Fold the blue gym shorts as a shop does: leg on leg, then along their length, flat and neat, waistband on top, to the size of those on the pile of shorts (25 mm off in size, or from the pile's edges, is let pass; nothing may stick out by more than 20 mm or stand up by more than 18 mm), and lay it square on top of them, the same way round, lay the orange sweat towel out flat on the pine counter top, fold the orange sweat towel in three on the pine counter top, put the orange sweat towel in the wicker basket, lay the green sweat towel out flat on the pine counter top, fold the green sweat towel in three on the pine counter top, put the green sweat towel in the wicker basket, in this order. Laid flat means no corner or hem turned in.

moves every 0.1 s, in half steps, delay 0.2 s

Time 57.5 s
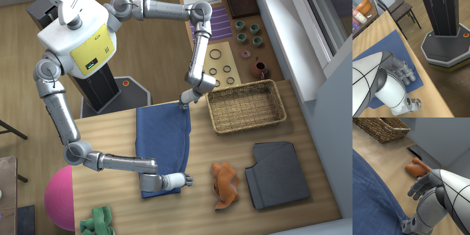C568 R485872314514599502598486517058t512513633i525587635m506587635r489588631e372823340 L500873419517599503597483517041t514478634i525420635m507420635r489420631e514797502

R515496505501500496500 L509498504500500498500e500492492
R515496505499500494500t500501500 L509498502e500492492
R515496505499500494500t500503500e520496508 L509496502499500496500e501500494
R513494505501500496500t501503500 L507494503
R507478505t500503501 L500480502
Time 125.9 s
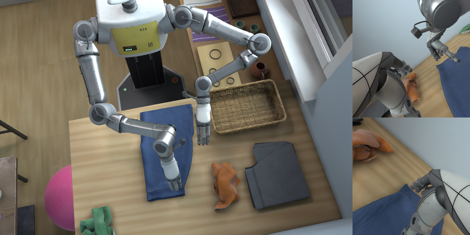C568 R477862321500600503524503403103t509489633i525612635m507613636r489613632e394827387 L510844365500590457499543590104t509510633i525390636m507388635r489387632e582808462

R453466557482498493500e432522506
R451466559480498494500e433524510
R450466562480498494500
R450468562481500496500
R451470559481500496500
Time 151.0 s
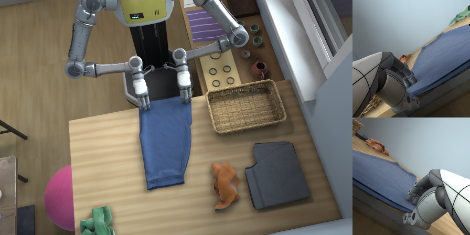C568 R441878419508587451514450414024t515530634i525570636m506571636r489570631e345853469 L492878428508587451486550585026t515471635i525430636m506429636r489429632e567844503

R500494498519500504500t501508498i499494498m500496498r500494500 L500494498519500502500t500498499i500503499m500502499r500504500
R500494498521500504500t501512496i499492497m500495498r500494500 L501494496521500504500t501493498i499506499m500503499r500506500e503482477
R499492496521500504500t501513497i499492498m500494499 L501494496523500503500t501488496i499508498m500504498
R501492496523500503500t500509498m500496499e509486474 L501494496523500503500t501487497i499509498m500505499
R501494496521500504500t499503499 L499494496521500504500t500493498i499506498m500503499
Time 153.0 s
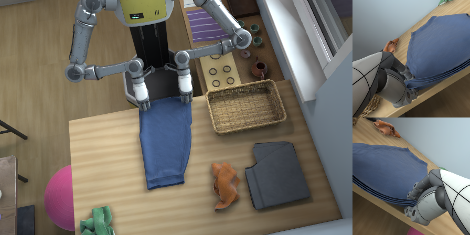C568 R441876417503598478516478404002t517543632i524560634m506562635r488558631e349849461 L492876426503598478484522596002t517457632i525440635m507437635r489442632e568838495

Rt500507498i500494499r500499500 Lt500491497m500504498r500502500
Rt500508498 L500500500t500491497i498507497
Rt500508497m500496498 Lt500491497
Rt500509497i499494498r500499500 Lt500491497
Rt500509497m500495499r500498500 Lt500491497
Rt500509497 Lt500491497
R500494498t500509497 L500496500t500491497
R500480490t500510497i499493498 L502482491t500491497e503484483
R502466481t500510497 L504466481t500491497
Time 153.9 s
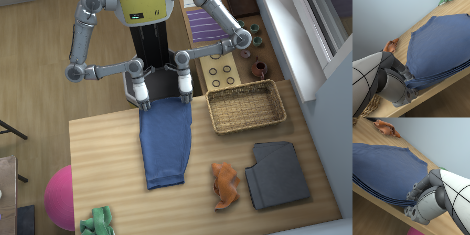C568 R441876417503598478516478404001t517542633i525559635m507561635r488556631e349849461 L492876425503598478484522596002t518457633i524440635m507438635r489443632e568837495

R505458474502500500500t501510497e510478467 L505458474502500500500t500491497
R504456473t501511497m499495498r500499500e511474465 L504456473t500491497
R504454471502500502500t501511496i498493497 L504452471502500500500t500491497
R504454471502500502500t501511496i498492497 L504452469502500502500t500491497
R506454468504500499500t501511496m500494498 L505452466504498501500t500491497
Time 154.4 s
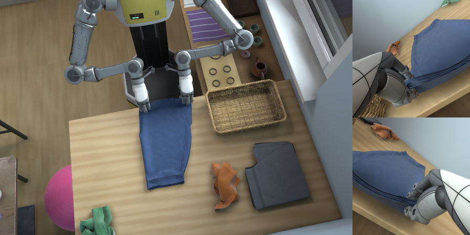C568 R442868411504598480517479404001t517542633i525559635m507561636r488555631e351845455 L493868420503598480484521597002t517457633i524440635m507438635r489444632e569832489

R505452464t501511496 L507452466t500491497
R506452462502500502500t501511496 L507454464502500500500t500491497e502462469
R506454462502500502500t501511496 L506456462502500500500t500491497
R508456460502500502500t501511496 L508456460504500501500t500491497
R506458458504500499500t501511496e513466467 L507458458t500491497
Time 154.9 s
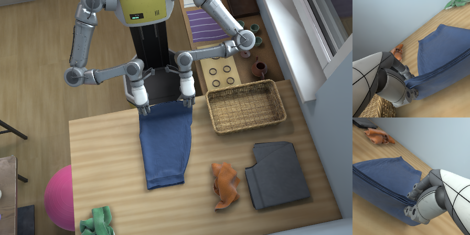C568 R444856402503598483517482403001t517542633i524559635m507560636r488554631e354839447 L495856411503598483483518597002t517457633i524440635m507438635r489444632e569824481

R506460458504500499500t501512496e514464469 L507458456502500502500t500491497
R507464456t501512496e515468472 L507462456502500500500t500491497
R507468456502500502500t501512496 L507466456504500499500t500491497
R507470454504500501500t501512496 L507472456504500501500t500491497
R509476453504500501500t501512496 L507476454502500502500t500491497
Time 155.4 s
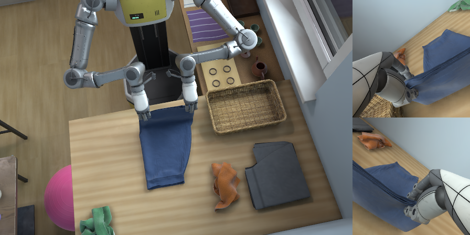C568 R446845390502599486517486402001t517542633i524559635m507560636r488554631e358830438 L497846399502599486483514598002t517457633i524440635m507438635r489444632e568816474

R509480453504500499500t501512496r500499500 L508480451502500502500t500491497
R509486453504500499500t501512496 L508484451504500501500t500491497
R506490452t501512496 L509490453t500491497e487478476
R506494452502500502500t501512496 L509494453502500500500t500491497
R506500452504500501500t501512496 L508500451502500500500t500491497
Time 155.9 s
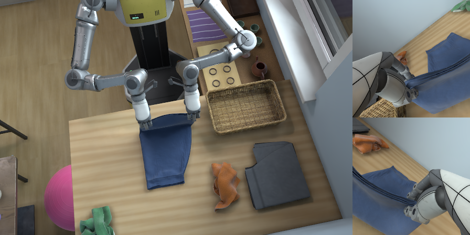C568 R448840376502600491517491402001t517542633i524559635m507560636r488554631e364822432 L499840384501600491483509598002t517457633i524440635m507438635r489444632e565809466

R508504451t501512496e519480486 L506506452504500501500t500491497
R509510453502500500500t501512496 L509508453t500491497
R507514454502500500500t501512496 L507514454502500502500t500491497
R507520456504500499500t501512496 L509520455502500500500t500491497
R507524456t501512496 L509522455502500500500t500491497
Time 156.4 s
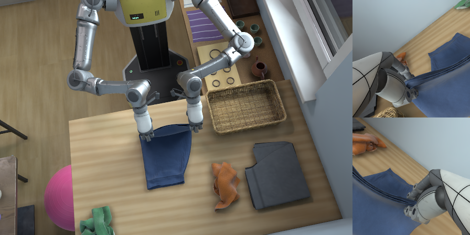C568 R450842362500600495517495402001t517542633i524559635m507560636r488553631e370818428 L502842371501600495483505598002t517457633i524440635m507438635r489444632e559807461

R507526456502500500500t501512496 L507526456502500502500t500491497
R506530458502500502500t501512496 L506530458502500502500t500491497
R506534460502502502500t501512496 L508534460502500500500t500491497
R506536460502500500500t501512496 L506536462502500500500t500491497
R506538462502500500500t501512496 L506538462502500500500t500491497
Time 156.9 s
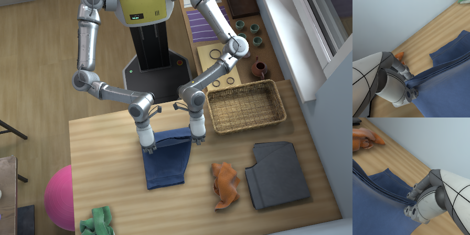C568 R452848351500600499517499401001t517542634i524559635m507560636r488553631e376817427 L504848360500600499483501599002t517457633i524440635m507438635r489444632e554807457

R505540464502500500500t501512496 L504538462502500500500t500491497
R505540466t501512496 L505538464502500500500t500491497
R506540468500500500500t501512496i499491497 L506540468502500500500t500491497
R506540470502500502500t501512496 L506540472t500491497e457506480
R504540471t501512496 L504540473500500500500t500491497e455502481
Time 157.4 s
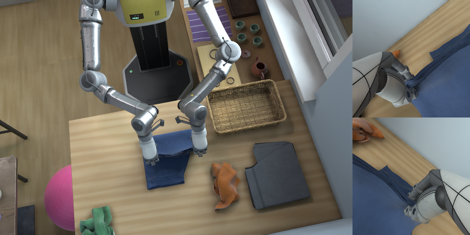C568 R454860340500600502517502401001t517542634i524559635m507560636r488553631e387816426 L505860348500600503484497599002t517457633i524440635m507438635r489444632e542810452

R505538474500500500500t501512496m500494497 L505538474500500500500t500491497
R503538477500500500500t501513496 L503536477500498502500t500491497
R502532481t501513496 L502530481500500500500t500491497
R502516489t501513496 L502516489500500500500t500491497
R500504500t501513495m499493497r500499500 Lt500491497
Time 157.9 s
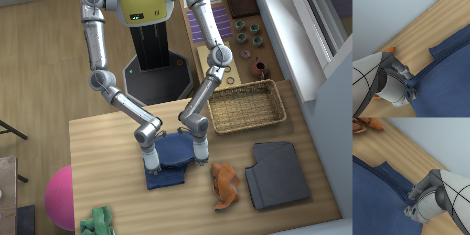C568 R456871332499600505517505402001t517542634i525559636m507560636r488553631e399815426 L507871340499600505483495598002t517457633i524440635m507438635r489444632e532811448

Rt501513495 Lt500491497
Rt501513496 Lt500491497
Rt501513496 Lt500491497
Rt501513496 Lt500491497
R497498505t501513496i498491497 L499498504t500491497
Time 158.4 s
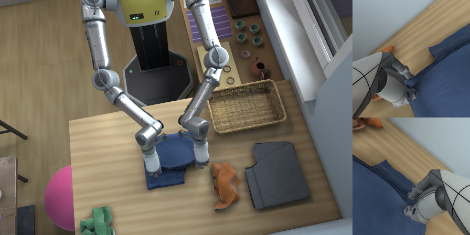C568 R456872331499600504517504402001t517543634i525559636m506561636r488553631e400815426 L507872339499600504483495598002t517457633i524440635m507438635r489444632e531811447

R497498507t501513496 Lt500491497
Rt501513496 Lt500491497
Rt501513495i498490496r500499500 Lt500491497
Rt501513495m500492497 Lt500491497
R498498502502500500500t501513495 Lt500491497
Rt501513495 Lt500491497
R499496504498500500500t501513496m499493497 Lt500492497i499507498m499504499
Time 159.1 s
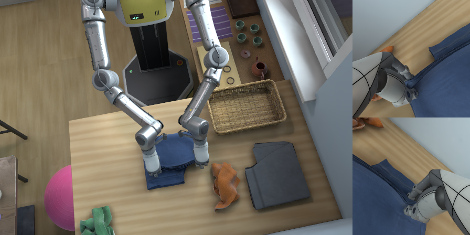C568 R456873331499600504517504402001t517543634i525559636m507561637r488552631e399815426 L507873339499600504483495598002t517457633i524440635m507438635r489444632e531811448

R499496504494500499500t500507497i499496498m499497497r500504500 L500496502496500499500t500496499i500504499m499502500r500497500
R498496502491500498500t500501499i500500499m499500498r500508500 L500496502491500498500t499504501i500498500m500498500r500492500
R500496500489500498500t499494501i500506500m500505499r500513500 L500496502489500498500t499508501i500494500m500496500r500492499
R500498500489500498500t499497501i500503500m500501499r500507500 L500498500489500498500t499507501i500495500m500497500r500494500
R500498502489500498500t499494501i500506500m500504500r500507500 L500498500489500498500t499509501i500493500m500495500r500494500
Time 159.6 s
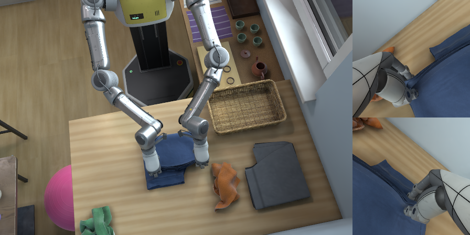C568 R456872330500600501517500401002t517542634i525560635m506561636r488557631e397817427 L507872339500600501483499599005t517459633i525439635m506437635r489439632e533812449

R498498502489500498500t500497500i500502500m500502500r500502500 L498496502489500498500t499503500i500498500m500498500r500496500
R498496502489500498500t499495500i500505500m500505500r500505500 L498496502489500498500t499504500i500495500m500495500r500494500
R498496500491500498500t500499500i500501500m500501500r500501500 L498496502489500498500t500501500i500498500m500498500r500497500
R500496500491500498500t499497500i500503500m500503500r501504500e496502501 L500496500489500498500t499504500i500495500m500495500r500495500
R500496498489500498500t500499500i500501500m500501500r501502500 L500498498489500498500t500502500i500498500m500498500r500498500
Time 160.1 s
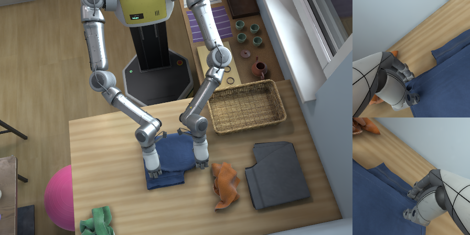C568 R456872330501600491516491402015t516535635i525567636m506566635r488566631e393820428 L507872338502600491483509598020t516468634i525431635m506431635r489430631e536815451

R499496494489500498500t499495500i500504500m500505500r500505500 L501498494492500500500t499505500i500495500m500495500r500495500
R502496491489500498500t500499500i500501500m500501500r500501500 L502496489492500500500t500502500i500498500m500498500r500498500
R502496489489500498500t499496500i500504500m500504500r500504500 L501494487489500498500t499505500i500495500m500495500r500495500
R502498489489500498500t500499500i500501500m500501500r500501500 L502496489489500498500t500502500i500499500m500498500r500499500
R502496489489500498500t499496500i500504500m500504500r500504500 L502496489489500498500t499505500i500496500m500495500r500496500
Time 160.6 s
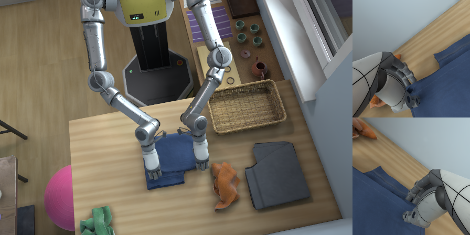C568 R456872327503598482516482403022t515531635i525570636m506570635r489570631e392822429 L508872335503598483483518597030t515472634i525426635m506426635r489425631e535818452

R502496489491500498500t500499500i500501500m500501500r500501500 L502496489491500498500t500502500i500499500m500499500r500498500
R499496486t499496500i500504500m500504500r500504500 L501496487494500499500t499505500i500495500m500496500r500495500
R501496485t500499500i500501500m500501500r500501500 L503496485t500502500i500498500m500499500r500498500
R501496485t499496500i500504500m500504500r500504500 L501496485t499505500i500495500m500495500r500496500
R501496487t500499500i500501500m500501500r500501500 L501496487t500502500i500499500m500498500r500499500
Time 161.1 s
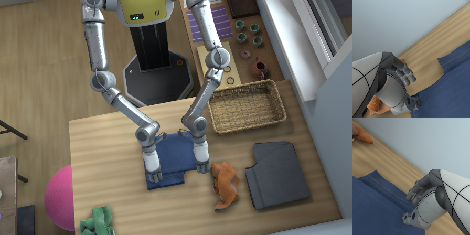C568 R457871323504597476516475404028t515528635i525573636m506573635r489574631e394822429 L508871332504597476484525596038t514476634i525422635m506422635r489421631e533819452

R501496487t499496500i500504500m500504500r500504500 L503496487t499505500i500496500m500495500r500496500
R501496487t500499500i500501500m500501500r500501500 L503496487t500502500i500499500m500499500r500498500
R503496487t499496500i500504500m500504500r500504500 L501496487t499504500i500495500m500496500r500495500
R501490494t499494499i500506500m500506500r500506500 L501490494t499505500i500494500m500495500r500494500
R497476513t499491499i500509500m500509500r500509500 L497478513
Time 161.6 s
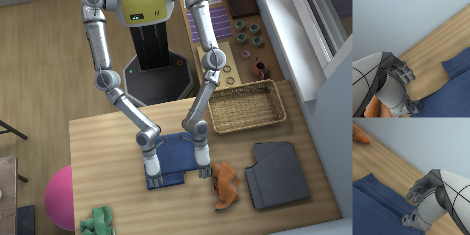C568 R458871318504597476516475404037t514524635i525577636m506577635r489578631e401819428 L509871327504597476484525596049t513482634i525417635m506416635r489416631e528817449

R492464532t499491500i500509500m500509500r500509500 L494464532e541492510
R490458539t499494500 L494460540
R494460538 L494458538
R493462536 L495460536
R493462536 L495462534
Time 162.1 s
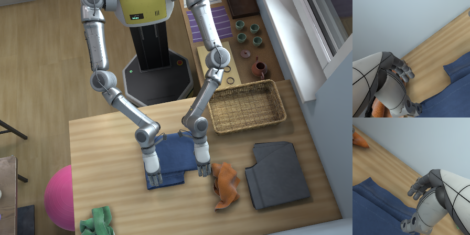C568 R457864323504597475516475405058t513514634i525588636m506588635r489589631e392819428 L508864331504597475483525595059t512487634i525411635m507412635r489411631e537815452

R493460536e469494496 L493462534
R493466534e473494496 L493466534
R492480530 L496480531
R490494533500500500500 L497492533
R487498546 L498496547500500500500
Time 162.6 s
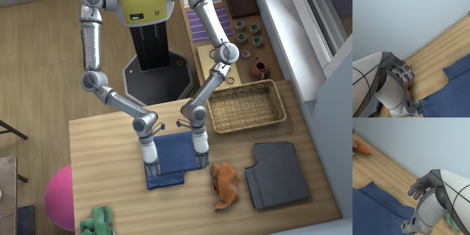C568 R455855331504597475516475405059t512513634i525589636m506589635r489589631e382820428 L507855340504597475484525595059t512487634i525411635m507412635r489411631e546814455

R482498563498500500500 L495498564e537512529
R479496576 L494496579498500498500e544510536
R475496585498500500500 L492496589
R474496591 L493498593498500500500
R475498593498498500500e449526529 L493498593498500500500
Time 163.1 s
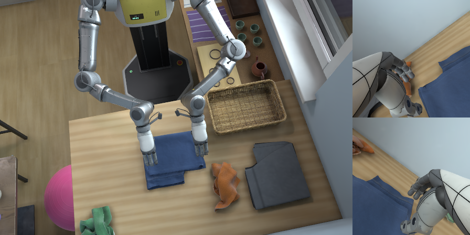C568 R451854346504596473516473405059t512513634i525589636m506589635r489589631e370827433 L506854355505596473484527595059t512487634i525411635m507412635r489411631e557817464

R476498589e453522528 L495498593
R476498583500500500500e461520527 L494498587500502498500
R481498574500500500500e468520525 L494498577
R482500561500500500500e476516521 L495498562500500500500
R489500543500500500500e485510515 L497500544
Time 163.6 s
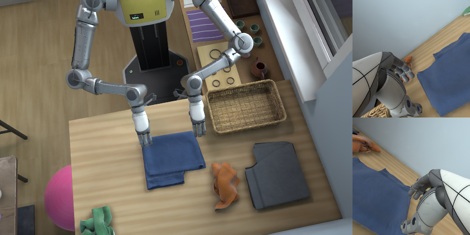C568 R446853367505596471516471406059t512513634i525589636m506589635r489589631e359833440 L505854377505596471484529594059t512487634i525411635m507412635r489411631e565822475

R493500526 L497500525500500500500
R496500511 L499500513
hold
hold
hold
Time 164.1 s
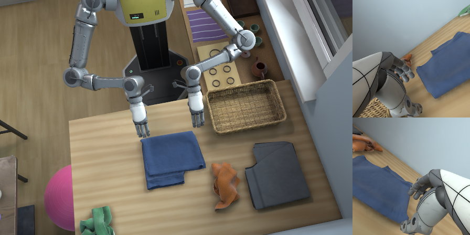C568 R443854377505595471516470406059t512513634i525589636m506589635r489589631e355836444 L504854387505595470484530594059t512487634i525411635m507412635r489411631e568824480

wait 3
R500498502
hold
hold
R499506494506500501500t500501500i500499500m500499500r500498500 L491506494506500501500t500499500i500501500m500501500r500501500
R498514488513500501500 L485514485513500501500i500502500r500502500
R497518484515500503500 L481518479515500503500
